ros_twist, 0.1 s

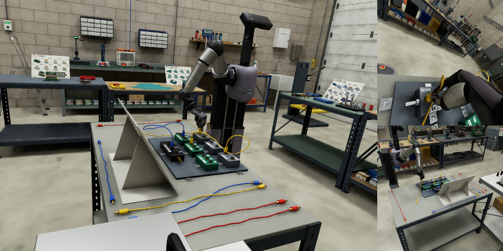R 275 -325 87, -11 10 -99, 61 79 1, 0, tips 13 30 103, 15 44 104, 5 37 56, -8 34 51. Base. Camera 1590 -775 503, -92 27 -29, 25 96 8

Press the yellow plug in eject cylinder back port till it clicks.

twist: {linear: {x: 0.048, y: -0.014, z: 0.147}, angular: {x: 0.02, y: -0.15, z: -0.01}}
gripper: {position: 0.000}
thumb: {thumb_x: 0.000, thumb_y: 0.000, thumb_z: 0.000}
index: {index_x: 0.000, index_y: 0.000, index_z: 0.000}
middle: {middle_x: 0.000, middle_y: 0.000, middle_z: 0.000}
ring: {ring_x: 0.000, ring_y: 0.000, ring_z: 0.000}
cmd_vel: {linear: {x: 0.000, y: 0.000}, angular: {z: 0.00}}
